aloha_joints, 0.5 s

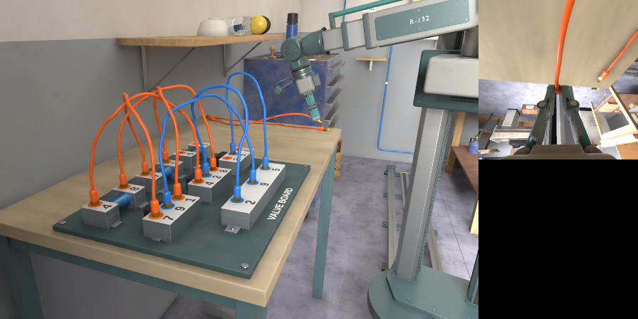R joints 82 77 42 42 -7 -97 -17, 84 -453 85, -16 32 -93, -90 -43 1, 12. Torso joints 698. Base. Camera 1192 42 355, -76 -55 -34, -59 81 0
[1.438, 1.347, 0.042, 0.042, -0.115, -1.693, -0.302, 0.13, 0.698, 0.000, 0.000, 0.000]

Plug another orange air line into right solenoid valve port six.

[1.357, 1.360, 0.025, 0.024, 0.002, -1.341, -0.422, 0.00, 0.698, 0.000, 0.000, 0.000]
